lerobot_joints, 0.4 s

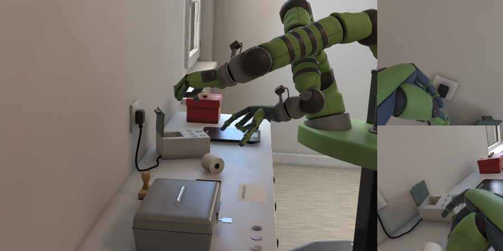R joints -34 55 3 95 103 -91 20, 664 -52 116, 72 -28 -63, -28 -95 11, 77, tips 15 -22 143, 15 107 144, 7 33 81. L joints -22 54 -16 60 62 44 -29, 795 -102 235, -19 -74 -64, -95 31 -7, 19, tips 17 -17 147, 15 -68 144, 6 -34 81. Torso joints 385. Camera 1732 1106 539, -59 -77 -25, -79 61 3
{"right_j1.pos": -34.1, "right_j2.pos": 54.7, "right_j3.pos": 3.0, "right_j4.pos": 94.8, "right_j5.pos": 102.7, "right_j6.pos": -90.9, "right_j7.pos": 20.4, "right_grip.pos": 66, "right_thumb_x.pos": 15.2, "right_thumb_y.pos": -22.5, "right_thumb_z.pos": 142.5, "right_index_x.pos": 15.0, "right_index_y.pos": 106.6, "right_index_z.pos": 143.8, "right_middle_x.pos": 6.5, "right_middle_y.pos": 33.2, "right_middle_z.pos": 80.8, "left_j1.pos": -21.9, "left_j2.pos": 54.3, "left_j3.pos": -16.1, "left_j4.pos": 60.2, "left_j5.pos": 62.3, "left_j6.pos": 44.1, "left_j7.pos": -29.2, "left_grip.pos": 16, "left_thumb_x.pos": 17.0, "left_thumb_y.pos": -16.8, "left_thumb_z.pos": 146.6, "left_index_x.pos": 14.9, "left_index_y.pos": -67.9, "left_index_z.pos": 144.2, "left_middle_x.pos": 6.2, "left_middle_y.pos": -33.9, "left_middle_z.pos": 81.1, "t1.pos": 384.9}

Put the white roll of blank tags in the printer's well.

{"right_j1.pos": -31.6, "right_j2.pos": 58.5, "right_j3.pos": 1.5, "right_j4.pos": 90.9, "right_j5.pos": 100.8, "right_j6.pos": -88.6, "right_j7.pos": 19.9, "right_grip.pos": 45, "right_thumb_x.pos": 15.3, "right_thumb_y.pos": -6.7, "right_thumb_z.pos": 143.3, "right_index_x.pos": 15.0, "right_index_y.pos": 90.0, "right_index_z.pos": 143.7, "right_middle_x.pos": 6.4, "right_middle_y.pos": 33.1, "right_middle_z.pos": 81.3, "left_j1.pos": -21.9, "left_j2.pos": 54.3, "left_j3.pos": -16.1, "left_j4.pos": 60.2, "left_j5.pos": 62.3, "left_j6.pos": 44.1, "left_j7.pos": -29.2, "left_grip.pos": 16, "left_thumb_x.pos": 15.1, "left_thumb_y.pos": -14.0, "left_thumb_z.pos": 145.8, "left_index_x.pos": 14.9, "left_index_y.pos": -68.3, "left_index_z.pos": 144.2, "left_middle_x.pos": 6.3, "left_middle_y.pos": -33.9, "left_middle_z.pos": 82.5, "t1.pos": 384.9}
